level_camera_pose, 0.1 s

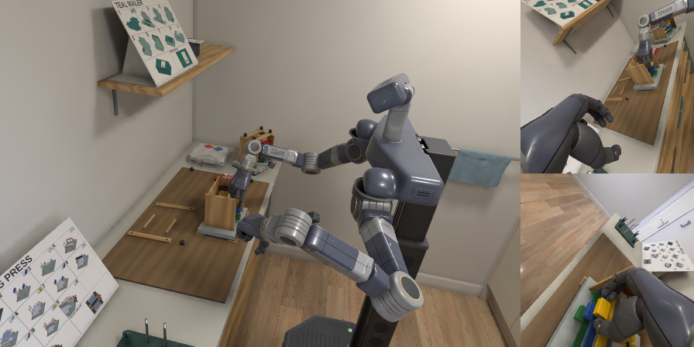R -7 881 1345, -14 99 -1, -20 -4 -98, 37, tips 15 21 124, 23 73 126, 6 73 126, -10 41 64, -21 39 59. L 42 669 814, -15 97 21, 55 26 -79, 38, tips 16 -20 125, 24 -73 125, 6 -73 125, -10 -40 66, -21 -39 59. Base. Camera 1024, 5 48 88, 100 -9 0
R498720586486599499480496402037t500500500i500500500m500500500r500500500l500500500 L510667453485597521555526421038t500500500i500500500m500500500r500500500l500500500 B500500500

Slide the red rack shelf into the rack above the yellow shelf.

R499720586486599499480496402037m500501500r500500502 L510667453485597521555526421039
